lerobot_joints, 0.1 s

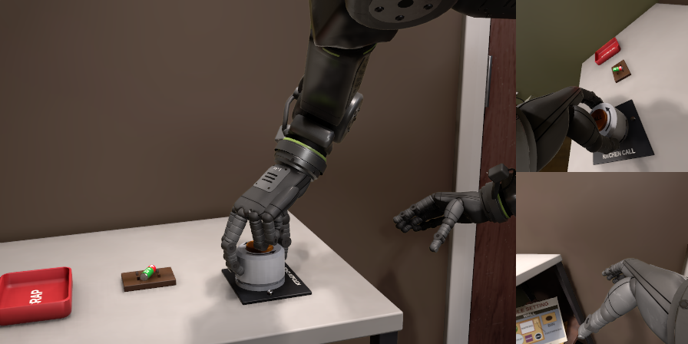R joints -32 2 -24 122 -47 -32 100, 383 -67 828, 60 53 -60, 72 -68 12, 81, tips 13 -10 103, 18 89 104, 3 90 105, -11 90 102, -24 88 86. L joints 101 43 -131 109 57 -80 136, 504 273 894, 0 -1 -100, -50 -87 1, 54, tips 13 -7 105, 21 -74 105, 5 -74 105, -8 -34 49, -18 -33 44. Torso joints 749. Base. Camera 174 963 1207, 42 -87 -26, -90 -43 -2
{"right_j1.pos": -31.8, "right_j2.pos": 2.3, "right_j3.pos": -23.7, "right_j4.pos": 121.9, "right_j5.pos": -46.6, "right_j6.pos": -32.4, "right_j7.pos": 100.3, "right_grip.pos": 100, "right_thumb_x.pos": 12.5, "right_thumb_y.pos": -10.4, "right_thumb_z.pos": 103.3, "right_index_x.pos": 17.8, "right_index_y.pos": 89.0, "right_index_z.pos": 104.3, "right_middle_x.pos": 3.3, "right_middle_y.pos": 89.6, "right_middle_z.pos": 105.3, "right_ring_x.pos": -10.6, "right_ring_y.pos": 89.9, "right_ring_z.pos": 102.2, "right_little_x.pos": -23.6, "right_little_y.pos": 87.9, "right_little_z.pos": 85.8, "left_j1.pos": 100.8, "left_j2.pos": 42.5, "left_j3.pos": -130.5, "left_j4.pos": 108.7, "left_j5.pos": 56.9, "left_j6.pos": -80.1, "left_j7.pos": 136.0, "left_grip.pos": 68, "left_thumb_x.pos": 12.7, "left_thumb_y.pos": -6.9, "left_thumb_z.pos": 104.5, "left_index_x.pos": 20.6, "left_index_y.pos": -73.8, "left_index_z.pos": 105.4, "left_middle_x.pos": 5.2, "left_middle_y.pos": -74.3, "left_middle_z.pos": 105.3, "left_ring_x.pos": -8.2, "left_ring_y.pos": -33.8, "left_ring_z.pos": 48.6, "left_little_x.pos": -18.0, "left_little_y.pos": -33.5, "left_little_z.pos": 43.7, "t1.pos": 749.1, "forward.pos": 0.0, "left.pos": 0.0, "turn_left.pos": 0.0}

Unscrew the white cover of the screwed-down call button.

{"right_j1.pos": -31.9, "right_j2.pos": 2.5, "right_j3.pos": -23.9, "right_j4.pos": 122.4, "right_j5.pos": -46.4, "right_j6.pos": -32.7, "right_j7.pos": 100.1, "right_grip.pos": 100, "right_thumb_x.pos": 12.5, "right_thumb_y.pos": -10.3, "right_thumb_z.pos": 103.3, "right_index_x.pos": 17.8, "right_index_y.pos": 89.0, "right_index_z.pos": 104.3, "right_middle_x.pos": 3.3, "right_middle_y.pos": 89.6, "right_middle_z.pos": 105.3, "right_ring_x.pos": -10.6, "right_ring_y.pos": 89.9, "right_ring_z.pos": 102.2, "right_little_x.pos": -23.6, "right_little_y.pos": 87.8, "right_little_z.pos": 85.8, "left_j1.pos": 102.9, "left_j2.pos": 41.5, "left_j3.pos": -132.4, "left_j4.pos": 108.6, "left_j5.pos": 59.0, "left_j6.pos": -79.8, "left_j7.pos": 136.9, "left_grip.pos": 49, "left_thumb_x.pos": 12.4, "left_thumb_y.pos": -19.7, "left_thumb_z.pos": 103.6, "left_index_x.pos": 20.1, "left_index_y.pos": -69.0, "left_index_z.pos": 105.4, "left_middle_x.pos": 5.5, "left_middle_y.pos": -65.8, "left_middle_z.pos": 104.2, "left_ring_x.pos": -8.2, "left_ring_y.pos": -34.3, "left_ring_z.pos": 48.1, "left_little_x.pos": -18.0, "left_little_y.pos": -34.5, "left_little_z.pos": 42.8, "t1.pos": 747.6, "forward.pos": 0.0, "left.pos": -0.2, "turn_left.pos": 0.0}
